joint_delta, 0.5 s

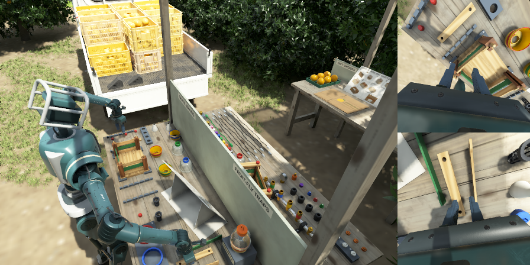R joints 93 96 -125 75 -78 48 -11, 302 -666 77, 18 -4 -98, -24 -97 -1, 26. L joints 113 71 -121 118 -88 78 -114, 387 328 214, 0 0 -100, 37 -93 0, 40. Torso joints 491. Base. Camera -19 -1171 1297, 47 64 -61, 81 -59 0

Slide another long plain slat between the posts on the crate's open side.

R468461486413585469468500 B500500500
